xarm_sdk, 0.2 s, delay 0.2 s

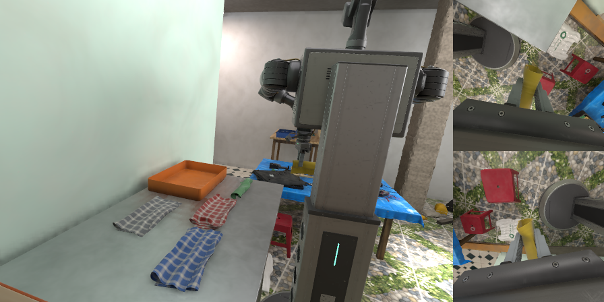R 395 -92 142, 0 0 -100, -99 -16 0, 24. L 365 91 141, 0 0 -100, 99 16 0, 24. Base. Camera -935 245 452, 96 18 -21, 20 -98 8
right.set_servo_cartesian([394.8, -92.1, 141.8, 179.9, -0.1, -80.8])
right.set_gripper_position(187)
left.set_servo_cartesian([365.4, 90.9, 141.4, -180.0, 0.1, 99.1])
left.set_gripper_position(185)
base.move(0.0, 0.0, 0.0)

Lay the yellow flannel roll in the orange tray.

right.set_servo_cartesian([394.7, -92.1, 142.0, 179.9, -0.1, -80.9])
right.set_gripper_position(166)
left.set_servo_cartesian([365.1, 91.1, 141.5, -180.0, 0.1, 99.0])
left.set_gripper_position(168)
base.move(0.5, 0.0, 1.6)
